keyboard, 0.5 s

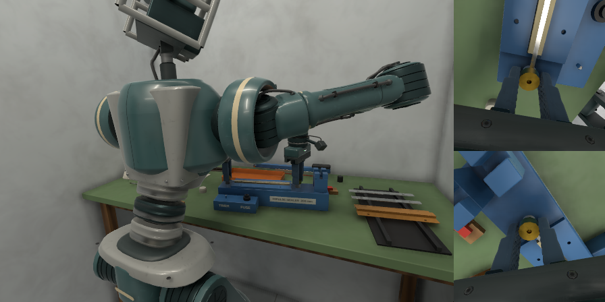R 231 295 763, 0 100 0, -64 0 -77, 23. L -14 296 834, 1 100 0, -30 1 -95, 24. Base. Camera 391, -1 23 97, 100 6 0

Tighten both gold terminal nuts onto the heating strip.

R> q61 z15 L> x12
